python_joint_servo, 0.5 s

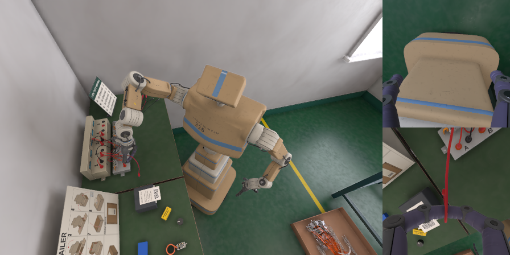R joints 135 22 -125 85 -74 34 -45, 465 -260 1035, 13 -2 -99, -97 -23 -12, 0, tips 0 -6 129, 0 4 129. L joints -32 28 -7 85 -45 -37 -122, 26 314 501, -13 -23 -96, 99 7 -15, 126, tips 0 75 146, 0 -74 147. Torso joints 446. Base. Camera 657 236 1890, -51 -33 -80, -57 82 2
right.servo_j([2.356, 0.377, -2.179, 1.490, -1.291, 0.585, -0.788])
right.gripper.move(0.000)
right.move_thumb(0.000, -0.006, 0.129)
right.move_index(0.000, 0.004, 0.129)
left.servo_j([-0.563, 0.493, -0.121, 1.481, -0.780, -0.652, -2.137])
left.gripper.move(0.126)
left.move_thumb(0.000, 0.075, 0.146)
left.move_index(0.000, -0.074, 0.147)
torso.move(0.446)
base.move(0.000, 0.000, 0.000)

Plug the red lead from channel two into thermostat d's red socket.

right.servo_j([2.356, 0.376, -2.179, 1.490, -1.292, 0.585, -0.788])
right.move_thumb(0.000, 0.007, 0.119)
right.move_index(0.000, -0.017, 0.113)
